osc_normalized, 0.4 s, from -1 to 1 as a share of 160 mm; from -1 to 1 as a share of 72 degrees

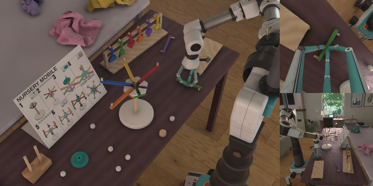R 377 -338 13, 1 1 -100, -7 100 1, 5, tips 0 -11 198, 4 7 196, -3 7 196. Base. Camera -58 869 1574, 31 -53 -79, -87 -50 -1

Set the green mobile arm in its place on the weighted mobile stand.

[0.008, 0.008, 0.286, 0.005, -0.006, 0.015, 0.40, 0.000, 0.000, 0.000, 0.000, 0.000, 0.000, 0.000, 0.000, 0.000, 0.000, 0.000, 0.000]
